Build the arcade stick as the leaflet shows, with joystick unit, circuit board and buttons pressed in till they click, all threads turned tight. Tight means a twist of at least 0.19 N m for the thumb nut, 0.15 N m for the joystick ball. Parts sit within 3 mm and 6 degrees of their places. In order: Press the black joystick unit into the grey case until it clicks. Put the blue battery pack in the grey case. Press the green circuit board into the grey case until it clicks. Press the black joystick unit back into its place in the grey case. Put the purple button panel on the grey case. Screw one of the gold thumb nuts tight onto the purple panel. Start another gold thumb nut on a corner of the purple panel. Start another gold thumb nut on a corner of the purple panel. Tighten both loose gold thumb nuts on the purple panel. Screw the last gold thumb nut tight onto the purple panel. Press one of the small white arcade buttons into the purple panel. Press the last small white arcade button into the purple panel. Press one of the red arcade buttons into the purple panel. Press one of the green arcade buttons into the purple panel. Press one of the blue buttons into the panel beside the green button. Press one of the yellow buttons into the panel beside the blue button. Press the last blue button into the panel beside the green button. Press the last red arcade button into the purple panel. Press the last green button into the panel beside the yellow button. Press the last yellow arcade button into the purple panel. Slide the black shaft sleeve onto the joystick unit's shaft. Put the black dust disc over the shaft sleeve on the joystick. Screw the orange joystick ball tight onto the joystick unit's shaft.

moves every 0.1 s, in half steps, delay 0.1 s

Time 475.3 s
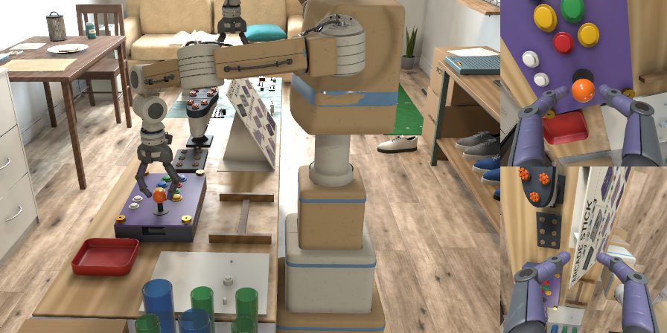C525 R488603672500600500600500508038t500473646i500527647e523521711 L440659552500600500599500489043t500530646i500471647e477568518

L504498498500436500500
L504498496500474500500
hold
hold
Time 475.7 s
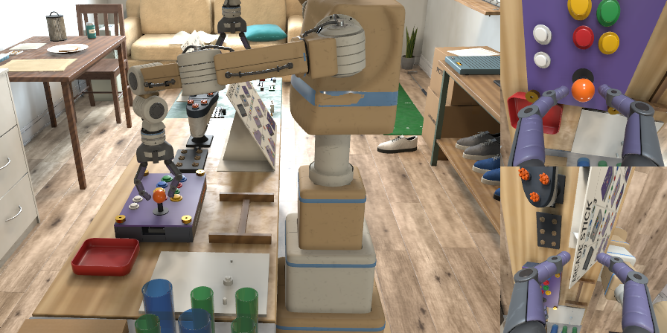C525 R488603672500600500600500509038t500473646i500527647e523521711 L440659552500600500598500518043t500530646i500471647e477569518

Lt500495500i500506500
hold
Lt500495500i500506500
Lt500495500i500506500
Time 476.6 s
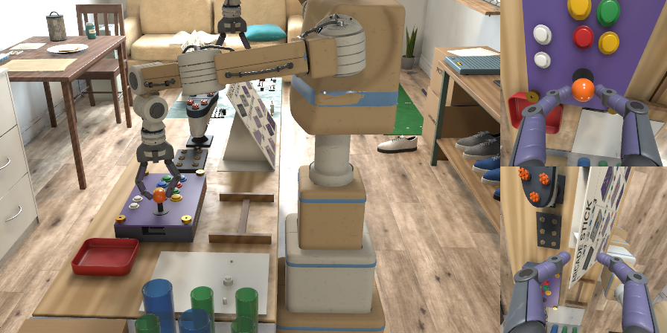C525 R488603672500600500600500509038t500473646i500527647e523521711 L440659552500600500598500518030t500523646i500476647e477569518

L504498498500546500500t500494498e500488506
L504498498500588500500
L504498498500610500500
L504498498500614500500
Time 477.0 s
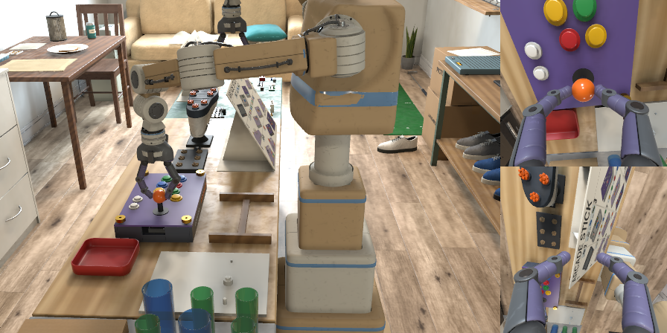C525 R488603672500600500600500508038t500473646i500527647e523521711 L440659552500600500597500476029t500523646i500477647e476567518

L504498498500614500500e499478510
L504498498500614498500
L504498498500616498500
L504498498500614500500
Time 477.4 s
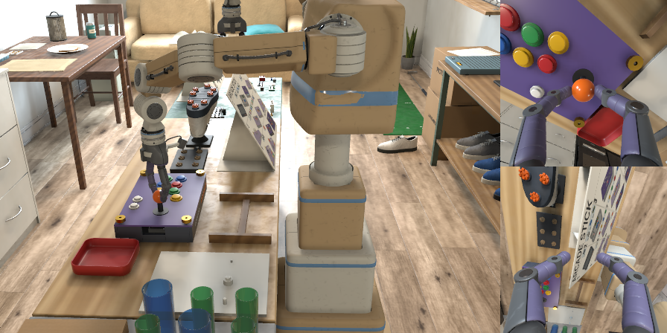C525 R488603672500600500600500509038t500473646i500527647e523521711 L440659552500600500538500407029t500523646i500477647e476562520

L504498498500612500500
L504498498500616500500e501492510
L504498498500616500500
L504498498500614500500e500502506
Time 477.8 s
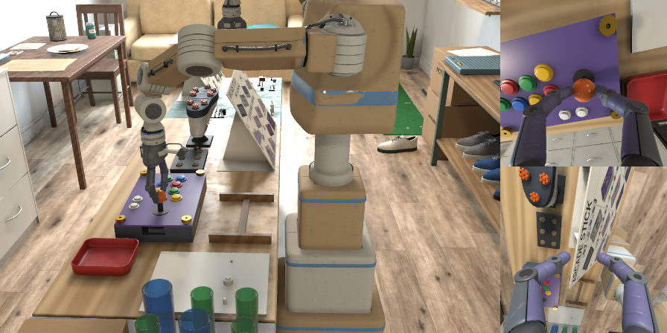C525 R488603672500600500600500509038t500473646i500527647e523521711 L440659552500600500468500405029t500523646i500478647e476559521

L504498498500614500500e500506504
L504498498500612500500e500510502
L504498498500614500500
L504498498500616500500e500506504
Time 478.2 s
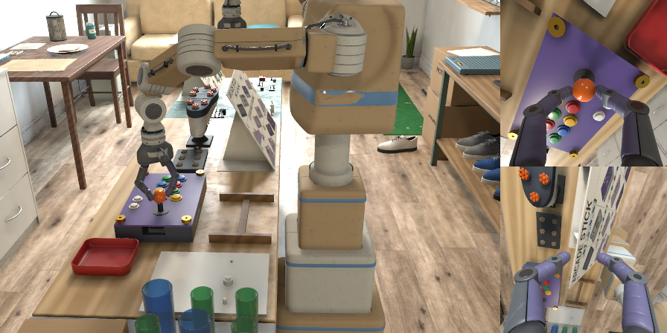C525 R488603672500600500600500508038t500473646i500527647e523521711 L440659552500600500408500460029t500523646i500478647e476559521

L504498498500614500500
L504498496500614500500e500504502
L504498498500614500500e502508502
L502498498500616500500e500508504
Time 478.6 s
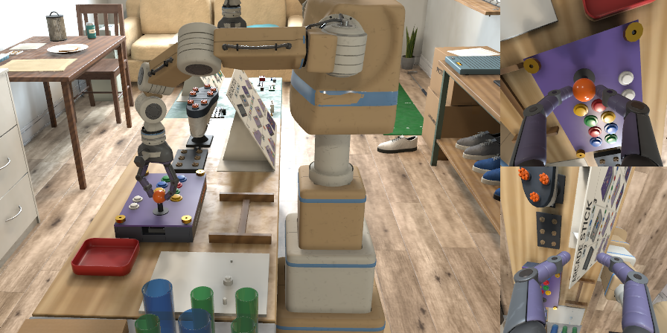C525 R488603672500600500600500508038t500473646i500527647e523521711 L440659552500600500409500541029t500524646i500478647e476559521

L502498498500614500500e500504506
L504498498500614500500e498502506
L504498498500614500500e500504504
L504498498500614500500e500504504
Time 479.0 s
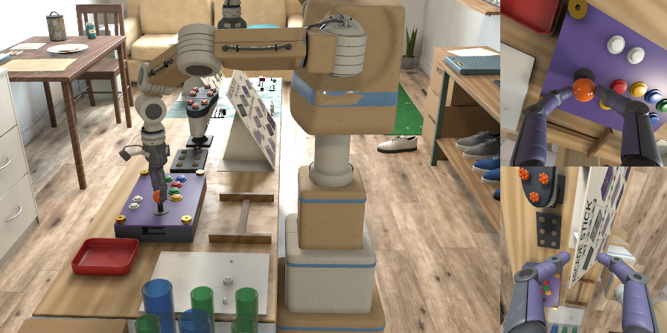C525 R488603672500600500600500508038t500473646i500527647e523521711 L440659552500600500468500595029t500523646i500478647e476559521

L504498498500614500500e500504504
L504498498500616500500
L504498498500616500500
L504498498500608500500
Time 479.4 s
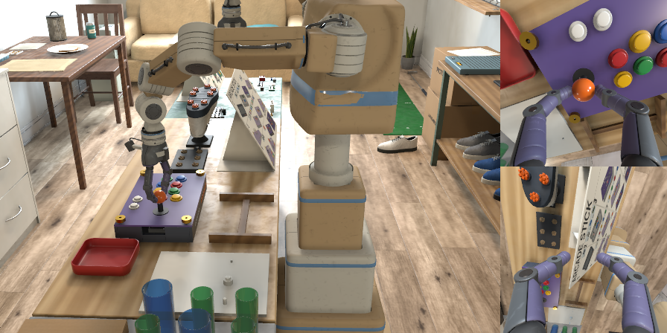C525 R488603672500600500600500509038t500473646i500527647e523521711 L440659552500600500548500588029t500523646i500477647e476558521

L504498498500570498500
L502498498500528498500
hold
hold
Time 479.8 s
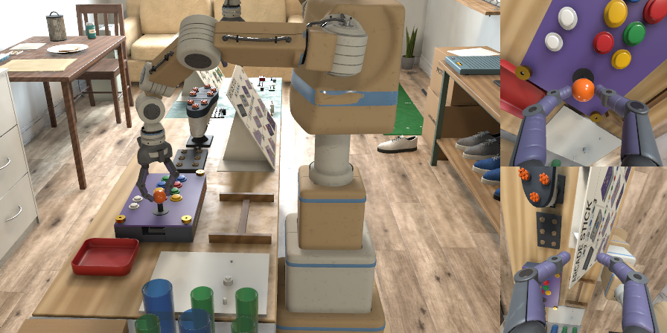C525 R488603672500600500600500508038t500473646i500527647e523521711 L440659552501600500580500561029t500522646i500477647e476556523

Lt500496499i500507498
Lt500499500i500502500
Lt500501500i500499500
Lt500503500i500497500
L504498496t500505500i500495500
Lt500506500i500495500
Lt500504500
Li500499500
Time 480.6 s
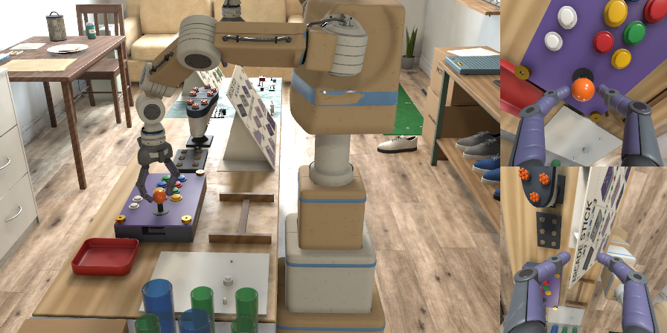C525 R488603672500600500600500509038t500473646i500527647e523521711 L441659552501600500579500561039t500528646i500472647e476556523

L502496498500492500500
L502496498500456502500
L502498498500418502500
L502498498502396500500
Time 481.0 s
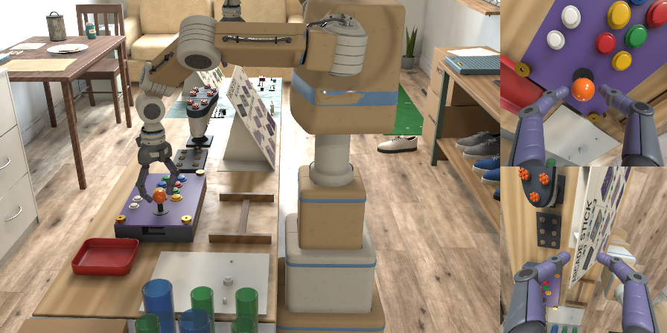C525 R488603672500600500600500509038t500473646i500527647e523521711 L441659552500600500565500576042t500529646i500471647e476557522

L502498498502394500500
L504498498500392500500
L504498496500392500500
L504498498500394500500
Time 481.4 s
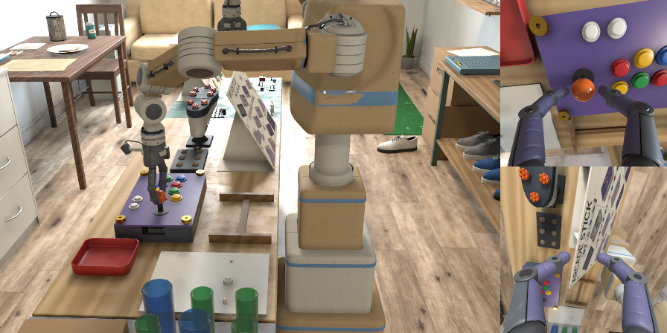C525 R488603672500600500600500509038t500473646i500527647e523521711 L440659552500600500503500600042t500529646i500471647e476561520

L504498498500392500500
L502498498500392500500
L502498498500392500500
L504498498500394500500
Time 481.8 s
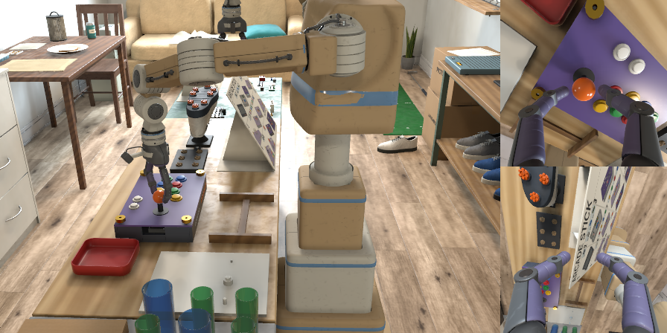C525 R488603672500600500600500508038t500473646i500527647e523521711 L440659552500600500432500573042t500529646i500471647e476565518

L504496498500394500500e500504506
L504498498500394500500
L502496498500392500500e500498508
L504498498500394500500e500496508
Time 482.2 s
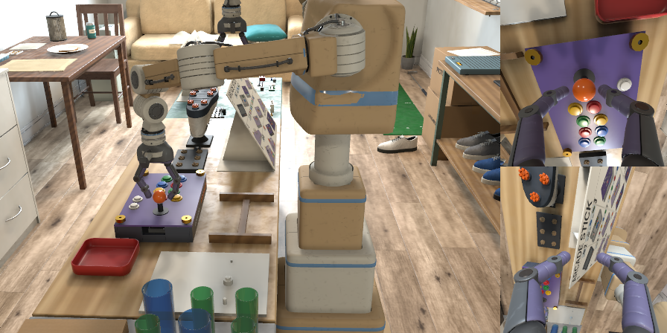C525 R488603672500600500600500509038t500473646i500527647e523521711 L441659552500600500400500495042t500529646i500471647e477567518

L502496498500394500500
L504498498500392500500e500502508
L504498498500394500500e500498508
L502496498500392500500e502500506
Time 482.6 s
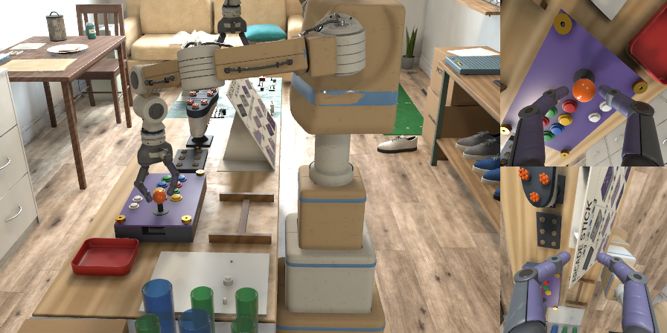C525 R488603672500600500600500509038t500473646i500527647e523521711 L440659552500600500425500434042t500529646i500471647e476567518

L504498496500392500500e500502506
L504498496500394500500e500502506
L502496498500392500500e502500506
L504498498502394500500e498502504
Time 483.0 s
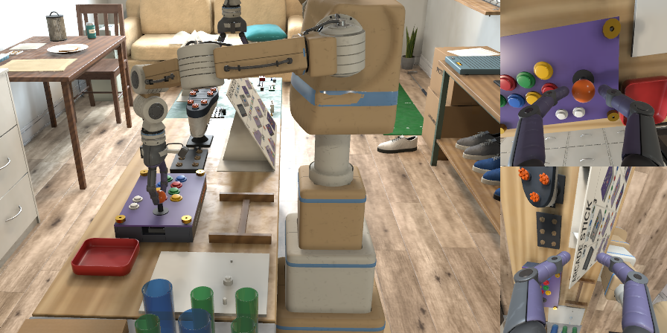C525 R488603672500600500600500509038t500473646i500527647e523521711 L440659552500600500494500400042t500529646i500471647e476567519

L504498498500394502500e500500504
L504498498500394500500
L502498498500394500500e502504508
L502498496500394500500e502496506
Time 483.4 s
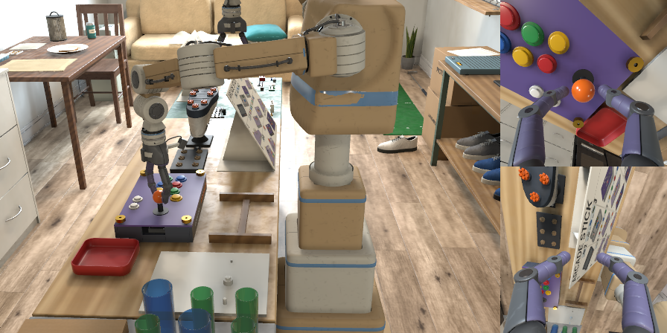C525 R488603672500600500600500509038t500473646i500527647e523521711 L440659552500600500565500424042t500529646i500471647e476567519

L502496498500392502500
L504496498500392502500
L504498496502400500500
L504498496502434500500
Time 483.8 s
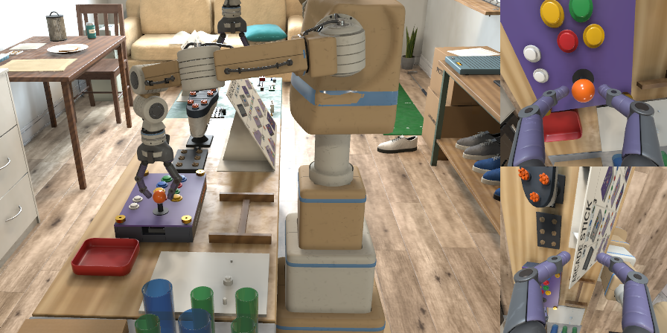C525 R488603672500600500600500509038t500473646i500527647e523521711 L440659552500600499600500491042t500529646i500471647e477568518

hold
L504498498500496500500
hold
hold
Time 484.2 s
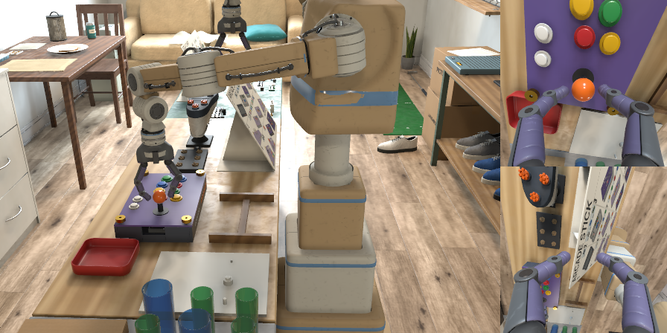C525 R488603672500600500600500508038t500473646i500527647e523521711 L440659551500600500598500521042t500529646i500471647e477570518

Lt500495500i500506500
hold
Lt500495500i500506500
Lt500495500i500506500
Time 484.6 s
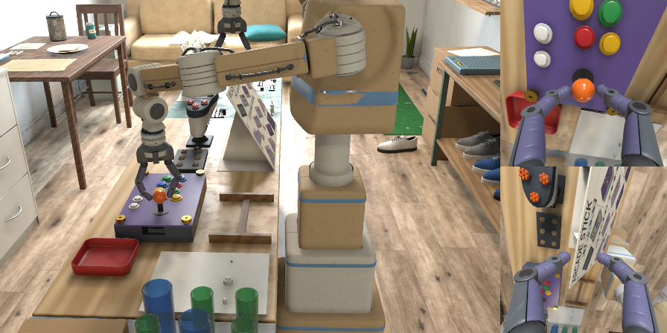C525 R488603672500600500600500508038t500473646i500527647e523521711 L440659552500600500598500520034t500525646i500475647e477570518

Lt500495500i500501499
Lt500499500i500503499
Lt500496498i500509497
Lt500495498i500512497
L504496498500508500500
L504496498500546500500i500510497e498486508
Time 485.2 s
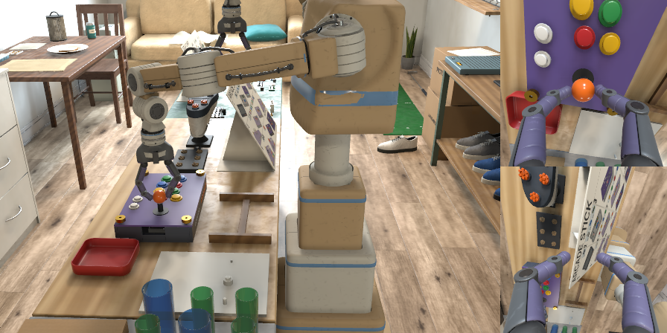C525 R488603672500600500600500509038t500473646i500527647e523521711 L440659552500600500598500520030t500523646i500477647e477570518

L504496498500588500500
L504496498500610500500
L504496498500616500500
L504498498500614500500
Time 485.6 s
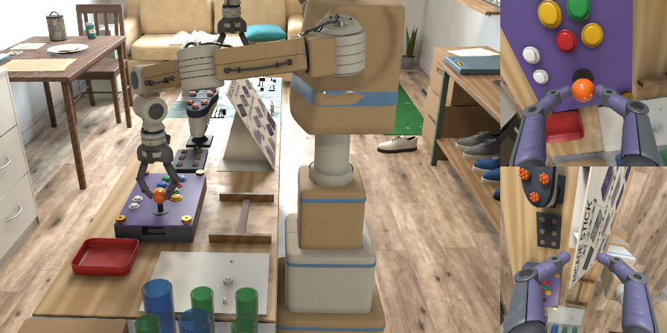C525 R488603672500600500600500509038t500473646i500527647e523521711 L440659552500600500595500468029t500523646i500477647e476567518

L504498498500614500500e499478512
L504496498500616500500
L504496498500616500500
L504498498500614500500
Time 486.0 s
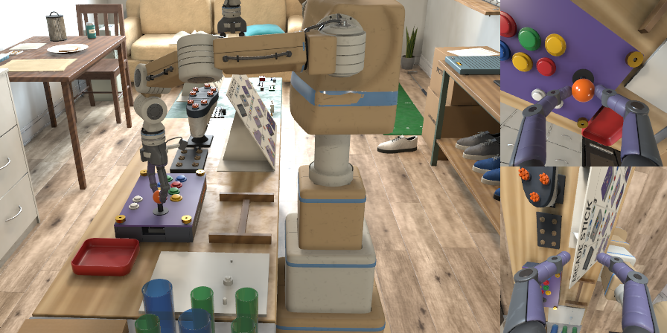C525 R488603672500600500600500509038t500473646i500527647e523521711 L440659552500600500541500409029t500523646i500477647e476562519

L504498498500614500500
L504496498500614500500e497492510
L504496498500614500500e498500506
L502498498500616500500e502508504
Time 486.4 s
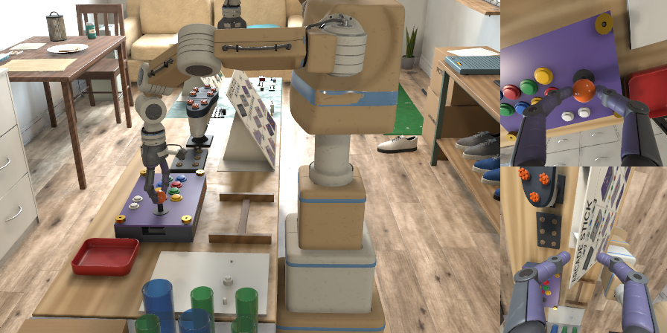C525 R488603672500600500600500509038t500473646i500527647e523521711 L440659552500600500460500408029t500523646i500478646e476559521

L502498498500614500500
L502498498500612500500i500507498e502504506
L504498500500614500500e498506506
L504498498500616500500e500508502
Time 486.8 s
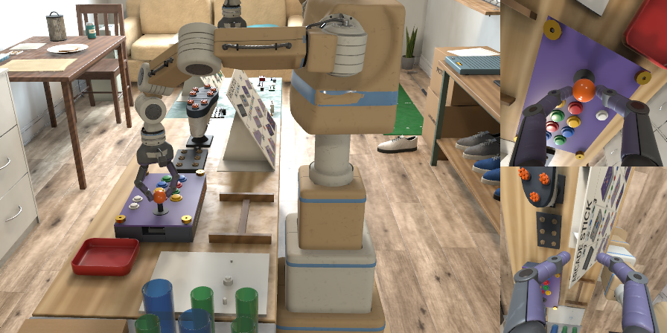C525 R488603672500600500600500509038t500473646i500527647e523521711 L440659552500600500403500477029t500524646i500478646e476559521

L504498498500614500500e500504504
L504498498500618500500
L504496500500616500500e500502506
L504496500500614500500e500510502
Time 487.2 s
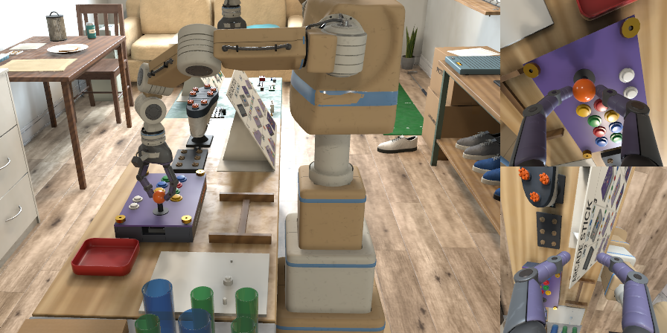C525 R488603672500600500600500509038t500473646i500527647e523521711 L440659551500600500412500548029t500524646i500478646e476559521

L504498498500612500500t500493498
L504498498500614500500e500504504
L504498498500616500500e500508502
L504498498500616498500
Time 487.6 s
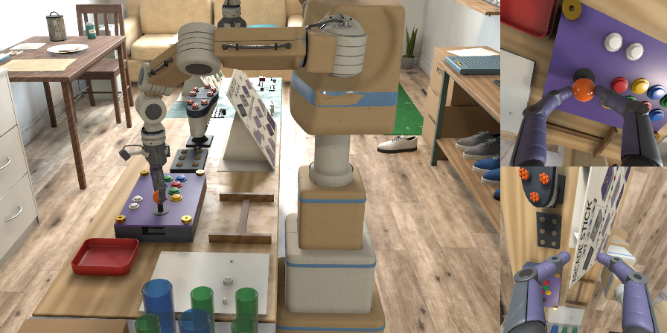C525 R488603672500600500600500508038t500473646i500527647e523521711 L440659552500600500486500599029t500523646i500477647e476559521

L504498498500614500500e500500506
L504498498500616500500
L504498496500608500500
L502498496500570500500
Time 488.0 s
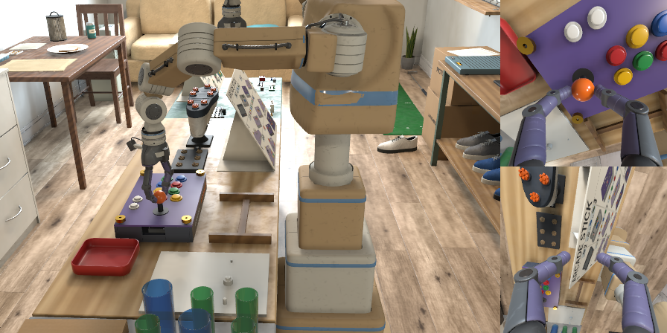C525 R488603672500600500600500509038t500473646i500527647e523521711 L440659552500600500564500577029t500522646i500477647e476557522

hold
L502498498502504500500
hold
L502498498500500500500
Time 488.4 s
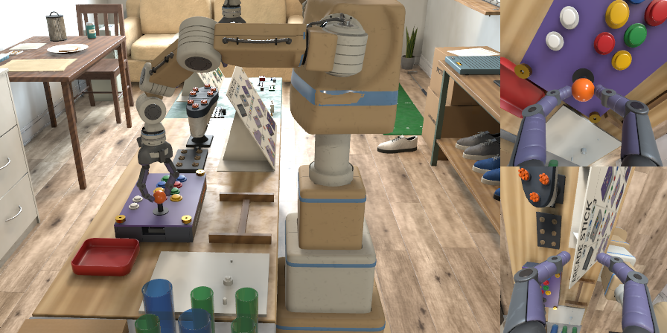C525 R488603672500600500600500509038t500473646i500527647e523521711 L440659552500600500578500563029t500522646i500477647e476556522

hold
hold
Lt500496499i500507499
Lt500499500i500502500
Lt500501500i500499500
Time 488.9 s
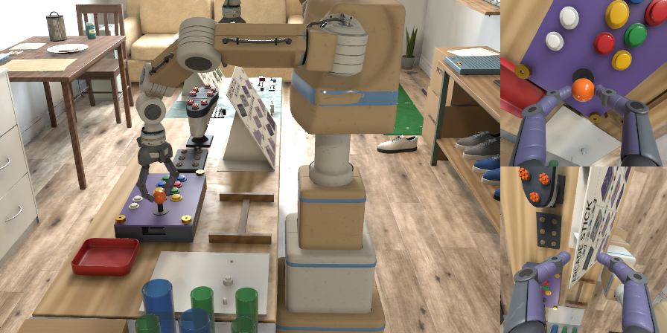C525 R488603672500600500600500509038t500473646i500527647e523521711 L440659552500600500578500563031t500523646i500476647e476556522

Lt500503500i500497500
Lt500505500i500495500
Lt500506500i500494500
L504496496i500497500
hold
L502496498500492500500
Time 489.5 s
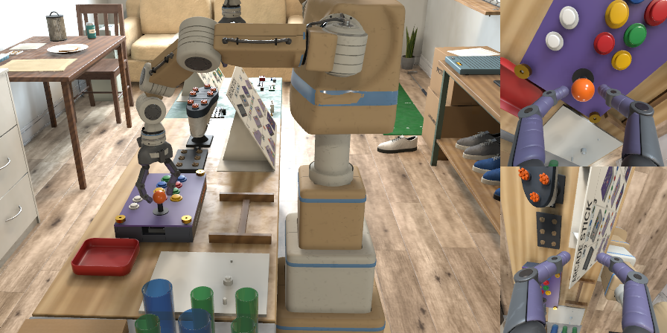C525 R488603672500600500600500509038t500473646i500527647e523521711 L441659552500600500578500563042t500529646i500470647e476556522

L502498498500458500500
L502498498500418500500
L504498498500398500500
L504498498500392500500
